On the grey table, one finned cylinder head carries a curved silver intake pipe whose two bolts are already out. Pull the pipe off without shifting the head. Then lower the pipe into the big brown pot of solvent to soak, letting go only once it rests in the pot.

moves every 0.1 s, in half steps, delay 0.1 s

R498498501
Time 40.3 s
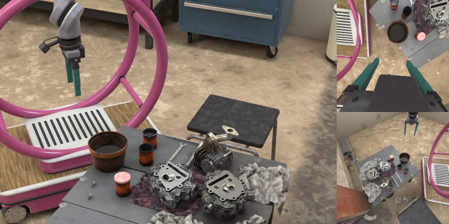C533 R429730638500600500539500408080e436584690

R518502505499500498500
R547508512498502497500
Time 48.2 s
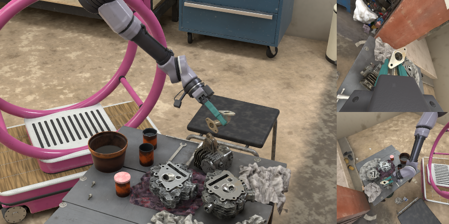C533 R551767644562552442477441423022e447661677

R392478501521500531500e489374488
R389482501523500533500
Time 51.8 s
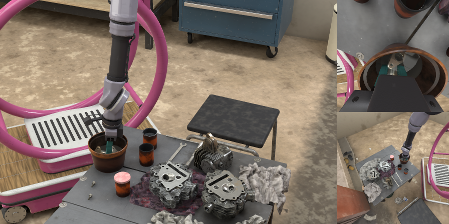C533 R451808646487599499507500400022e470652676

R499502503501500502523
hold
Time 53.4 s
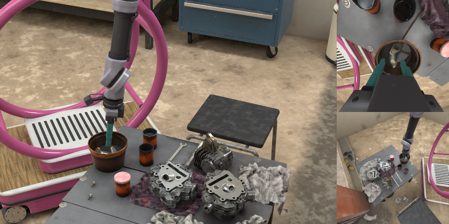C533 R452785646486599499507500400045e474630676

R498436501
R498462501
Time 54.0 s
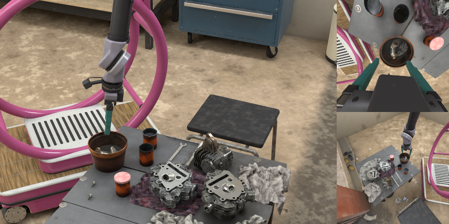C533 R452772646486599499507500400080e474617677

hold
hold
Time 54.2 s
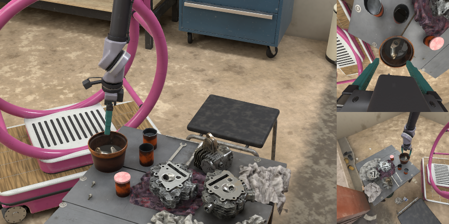C533 R452772646486599499507500400080e474617677

hold
hold
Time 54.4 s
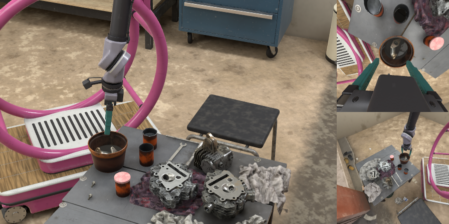C533 R452772646486599499507500400080e474617677

hold
hold
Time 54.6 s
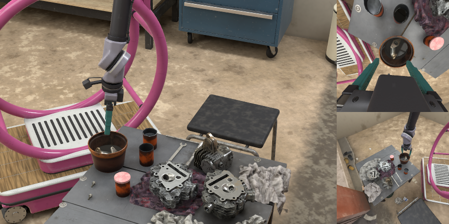C533 R452772646486599499507500400080e474617677

hold
hold
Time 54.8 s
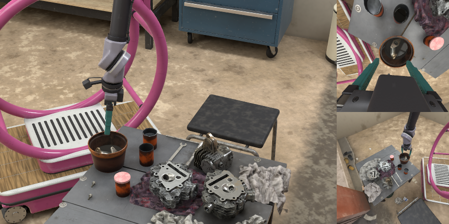C533 R452772646486599499507500400080e474617677

hold
hold
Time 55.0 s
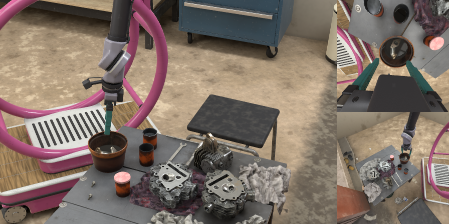C533 R452772646486599499507500400080e474617677

hold
hold
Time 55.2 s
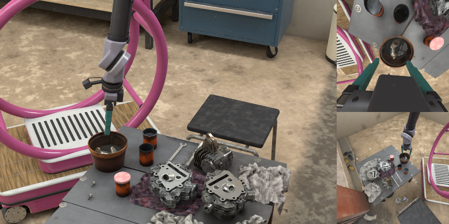C533 R452772646486599499507500400080e474617677

hold
hold
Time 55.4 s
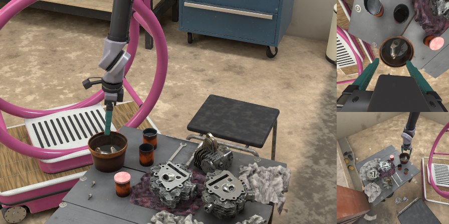C533 R452772646486599499507500400080e474617677

done
